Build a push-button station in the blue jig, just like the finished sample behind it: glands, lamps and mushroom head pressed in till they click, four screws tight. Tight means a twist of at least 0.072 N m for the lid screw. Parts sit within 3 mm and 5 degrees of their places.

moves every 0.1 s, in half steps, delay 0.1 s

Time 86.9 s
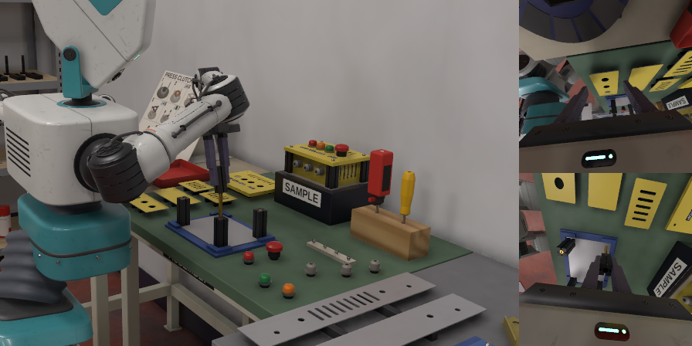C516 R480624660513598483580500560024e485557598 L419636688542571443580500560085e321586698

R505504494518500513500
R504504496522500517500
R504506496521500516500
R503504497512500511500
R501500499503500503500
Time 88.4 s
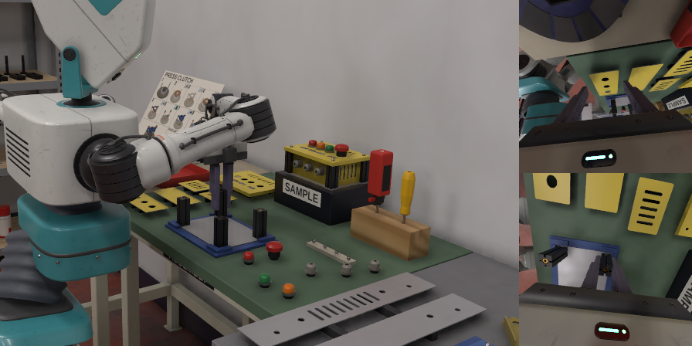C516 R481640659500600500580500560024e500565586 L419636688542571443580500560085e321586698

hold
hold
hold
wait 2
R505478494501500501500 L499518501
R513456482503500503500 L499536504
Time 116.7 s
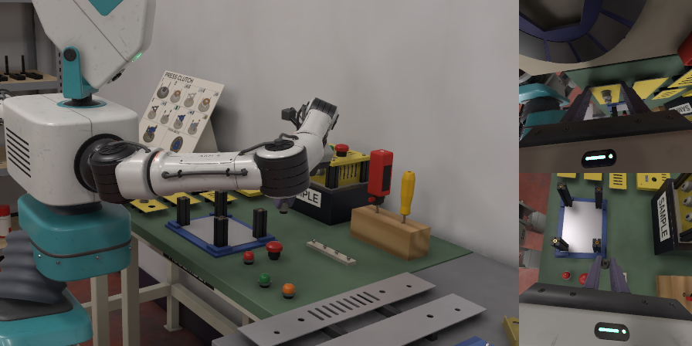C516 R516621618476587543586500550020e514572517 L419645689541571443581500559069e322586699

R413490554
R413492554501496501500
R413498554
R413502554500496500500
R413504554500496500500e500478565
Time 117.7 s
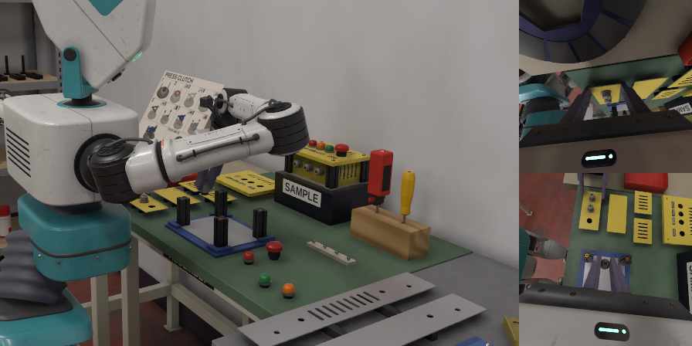C516 R468622648472587541583500556020e514562551 L419645689541571443581500559069e322586699

R416518554501496501500
R418518552
R416520551503498500500e460488580
R419522551501498499500
R426526546500496500500
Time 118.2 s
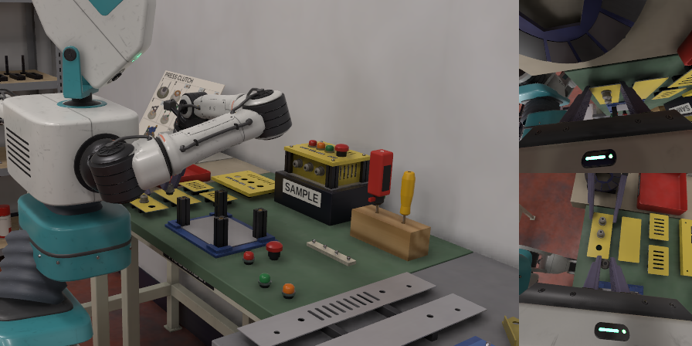C516 R444627663471587540581500558020e506560574 L419645689541571443581500559069e322586699

R455536529501498501500
R485540511
R499524501
R501508499
hold
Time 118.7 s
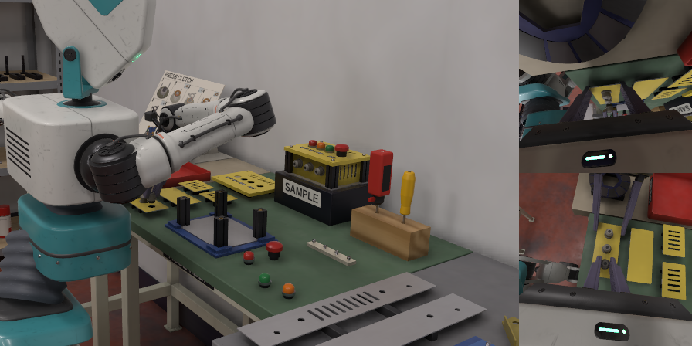C516 R433636670470587540580500559020e500562585 L419645689541571443581500559069e322586699

hold
hold
hold
R501512501
R501524501
R500526500
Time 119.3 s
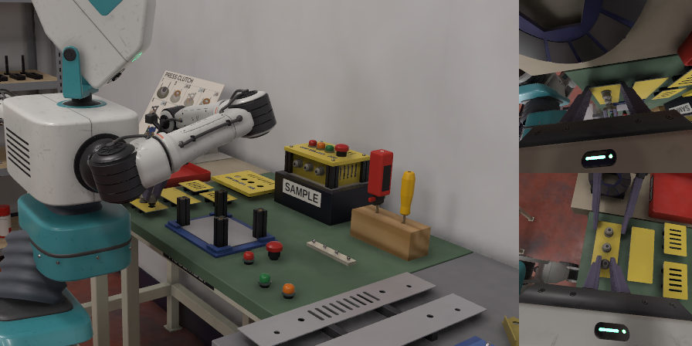C516 R434638670470587540580500559020e500563585 L419645689541571443581500559069e322586699

R500520500
R499518501
R499522501
R499524501
hold
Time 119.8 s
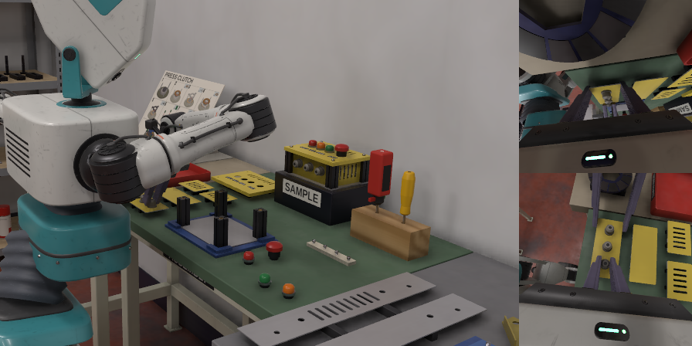C516 R433640670470586541580500559020e500565586 L419644689541571444581500559069e322586699

hold
R500512500
R501502499497500497520
hold
hold
hold
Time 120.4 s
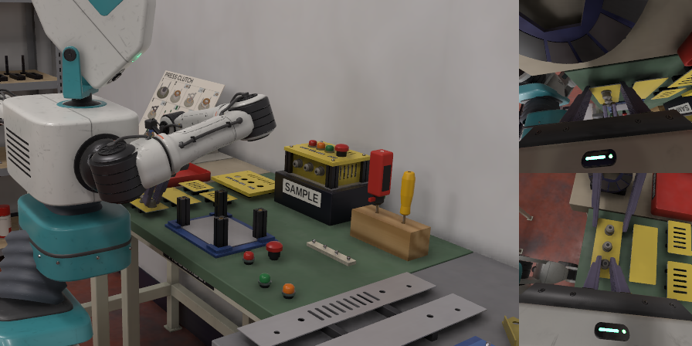C516 R433640670470587540580500560020e500565586 L419645689542571443581500559069e322586699

hold
hold
R500498500
hold
hold
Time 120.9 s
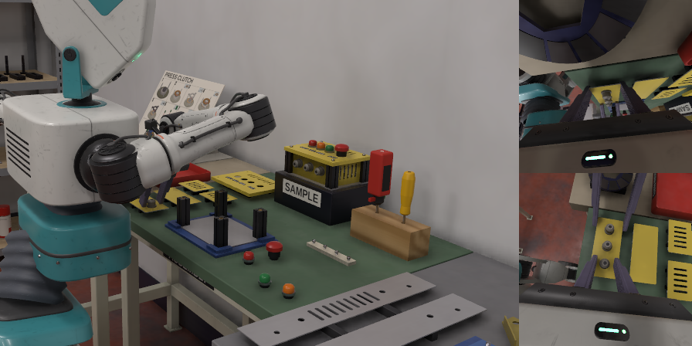C516 R434641669471587540580500560040e500565586 L419644689542571443581500559069e322586699

hold
R508476500
R523452499496504499496
R551448495488508495500
R577450492483512492494
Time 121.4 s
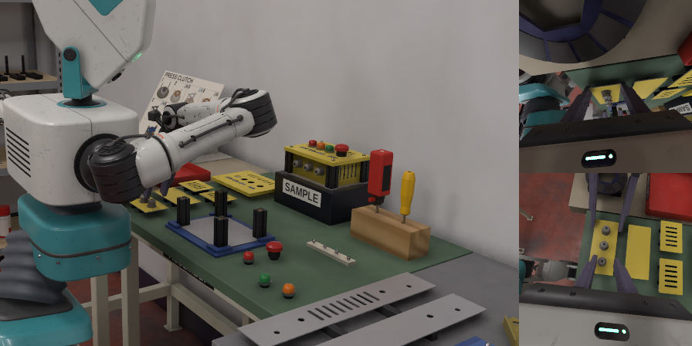C516 R437634669473588538582500558040e500562585 L419644689542571443581500559069e322586699

R589452491481514491500
R590452490481516491497 L501496501
R590450490481516491500 L506474500503500497500
R590450490481514491500 L514452496504502493500
R590452490481514491500 L532456494506504481500
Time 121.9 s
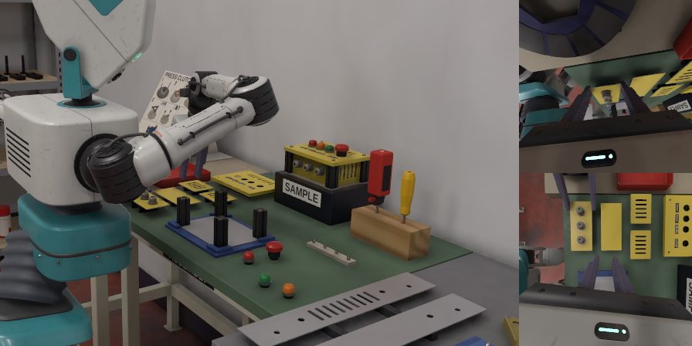C516 R462620667484596525589503545031e500555580 L420641689543571444581498559069e322586699

R590452490482514490495 L555472493510506471500
R590452490481514488500 L563478493513506468500
R589450491480516490500 L562478491514506467500
R586452492481516491500 L562478491514506467500
R580456492484514491496 L562478491514506467500
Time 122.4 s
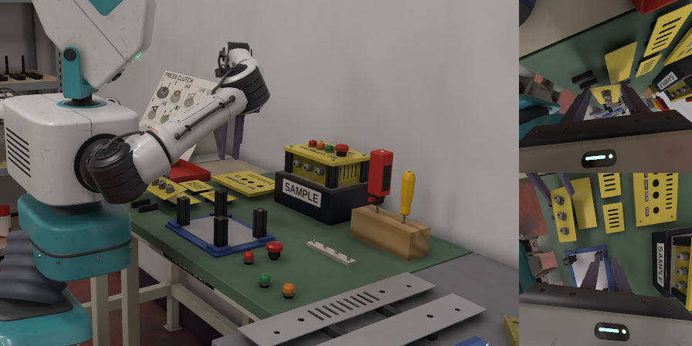C516 R487606664495599508595502532026e495550583 L435633687558564449580470552069e324586700

R563466493488510492500 L562478491514506467500
R541478494493506493500 L560478490515506468500
R520490496496502496500 L560478490515506468500
L560478490514506467500
R501500501 L562476491514506467500
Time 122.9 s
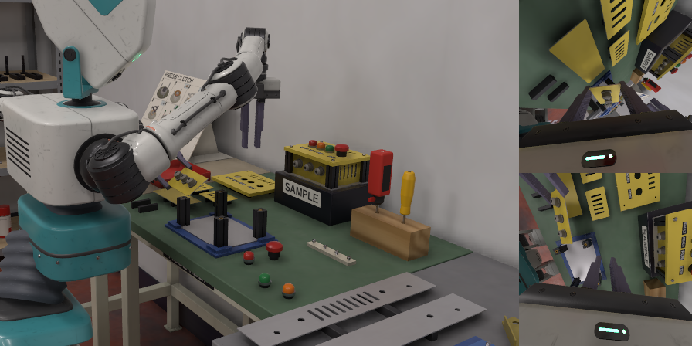C516 R499599662499600500597501526022e489549589 L453627684572551454569440540069e329585704

L562476491514506467500
L559478491515506468500
L558478490515506468500
L559474489514506467500
L558476490513506468500
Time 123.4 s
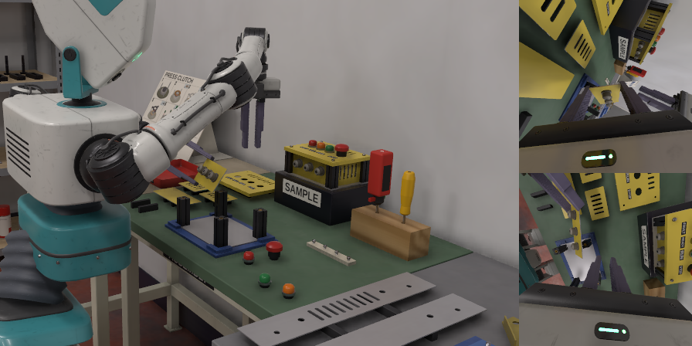C516 R499599662500600500597500526022e489549590 L470621681583534455548416526069e339583710

L553478492513506471500
L546480491513506474500
L546480491513506474500
L552476490511506470500
L556474489513506468500e544576499
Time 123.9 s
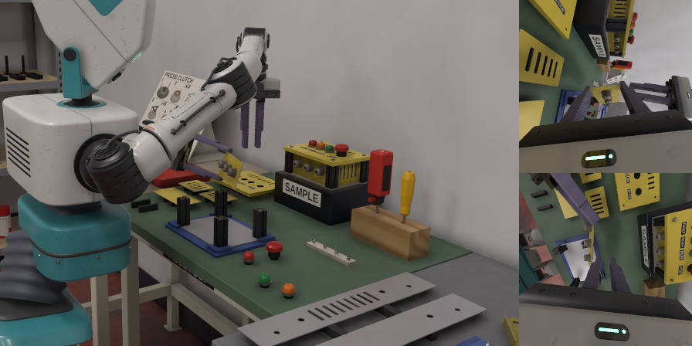C516 R499599662500600500597500526022e489549590 L484615679586517453525404512069e351590714

L555474487513506468500e549578493
L548476489511504473500e543574488
L535482494509502478500e532562486
L520490496504502487500e521540489
R500500500 L507494498e508518494
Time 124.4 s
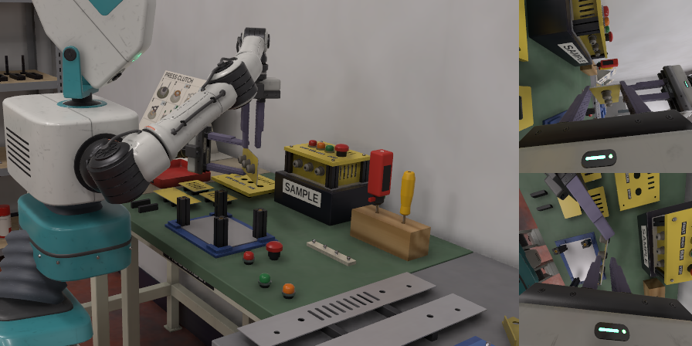C516 R500599662500600500597500525022e489549590 L497610676586501449501400500069e363610712

hold
hold
L500500500499500499500
hold
hold
